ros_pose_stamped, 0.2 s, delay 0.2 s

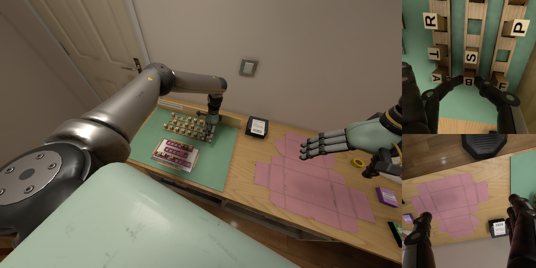R 436 -213 375, 0 0 -100, 0 100 0, 126, tips 0 -75 145, 23 74 147, 0 74 147, -23 74 147. L 619 229 52, -8 0 -100, 99 14 -8, 14, tips 0 16 145, 23 -97 134, 0 -15 146, -23 -98 133. Base. Head 28 53. Camera 121 35 711, 53 28 -80, 47 -88 0
right_pose: {position: {x: 0.4362, y: -0.2128, z: 0.3754}, orientation: {x: 0.000, y: -1.000, z: 0.000, w: 0.001}}
right_gripper: {position: 0.1261}
right_thumb: {thumb_x: 0.0000, thumb_y: -0.0753, thumb_z: 0.1451}
right_index: {index_x: 0.0230, index_y: 0.0736, index_z: 0.1467}
right_middle: {middle_x: 0.0000, middle_y: 0.0736, middle_z: 0.1467}
right_ring: {ring_x: -0.0230, ring_y: 0.0736, ring_z: 0.1467}
left_pose: {position: {x: 0.6193, y: 0.2289, z: 0.0522}, orientation: {x: -0.654, y: -0.755, z: 0.027, w: 0.029}}
left_gripper: {position: 0.0139}
left_thumb: {thumb_x: 0.0000, thumb_y: 0.0163, thumb_z: 0.1449}
left_index: {index_x: 0.0230, index_y: -0.0971, index_z: 0.1339}
left_middle: {middle_x: 0.0000, middle_y: -0.0153, middle_z: 0.1460}
left_ring: {ring_x: -0.0230, ring_y: -0.0982, ring_z: 0.1330}
base: {forward: 0.0000, left: 0.0000, turn_left: 0.000}
head: {pan: 0.488, tilt: 0.919}

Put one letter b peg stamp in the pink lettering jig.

right_pose: {position: {x: 0.4365, y: -0.2128, z: 0.3753}, orientation: {x: 0.000, y: -1.000, z: 0.000, w: 0.002}}
left_pose: {position: {x: 0.6196, y: 0.2283, z: 0.0797}, orientation: {x: -0.654, y: -0.755, z: 0.028, w: 0.030}}
left_gripper: {position: 0.0004}
left_thumb: {thumb_x: 0.0000, thumb_y: 0.0086, thumb_z: 0.1421}
left_index: {index_x: 0.0230, index_y: -0.0905, index_z: 0.1396}
left_middle: {middle_x: 0.0000, middle_y: -0.0019, middle_z: 0.1414}
left_ring: {ring_x: -0.0230, ring_y: -0.0899, ring_z: 0.1393}
base: {forward: -0.0001, left: 0.0001, turn_left: 0.000}
